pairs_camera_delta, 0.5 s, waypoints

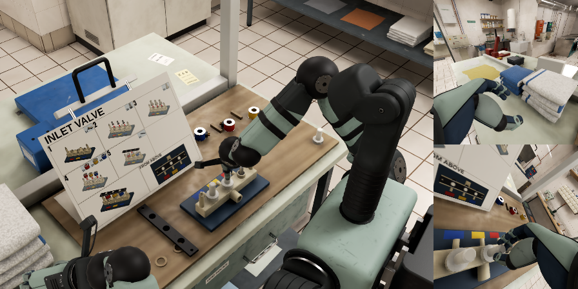R 30 78 1303, 0 73 68, 4 -68 73, 14, tips 12 25 105, 21 52 106, 5 51 105, -9 36 47. L -324 244 900, -32 10 94, 89 -31 34, 44, tips 13 -11 104, 19 -67 105, 5 -68 105, -8 -33 56. Camera 1060, 0 -73 -68

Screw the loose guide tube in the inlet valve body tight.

R: position x=+0 y=+0 z=+0 rotation rx=+0.6 ry=-40.9 rz=-38.0 grip=+13 thumb thumb_x=+0 thumb_y=-5 thumb_z=+0 index index_x=-1 index_y=+6 index_z=-1 middle middle_x=+0 middle_y=+8 middle_z=+0 ring ring_x=+0 ring_y=-2 ring_z=+5 | L: position x=+1 y=-1 z=+0 rotation rx=+0.0 ry=+0.0 rz=+0.4 grip=+1 thumb thumb_x=+0 thumb_y=+0 thumb_z=+0 index index_x=+0 index_y=+0 index_z=+0 middle middle_x=+0 middle_y=+0 middle_z=+0 ring ring_x=+0 ring_y=+0 ring_z=+0
